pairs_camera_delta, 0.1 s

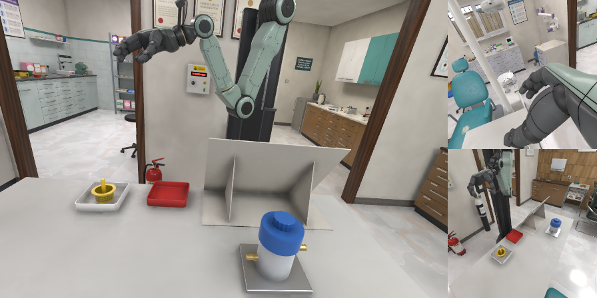R -290 -289 652, -46 78 -43, -87 -29 41, 83, tips 20 3 149, 30 105 150, 8 105 150, -13 48 80. Base. Camera 445, 10 -93 -35

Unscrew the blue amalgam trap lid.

position x=+38 y=+20 z=-33 rotation rx=+2.2 ry=-0.2 rz=-1.8 grip=-10 thumb thumb_x=+0 thumb_y=+7 thumb_z=-1 index index_x=+0 index_y=-3 index_z=+0 middle middle_x=+0 middle_y=-4 middle_z=+0 ring ring_x=+0 ring_y=+0 ring_z=+1 | base forward=+0 left=+0 turn_left=+0.0
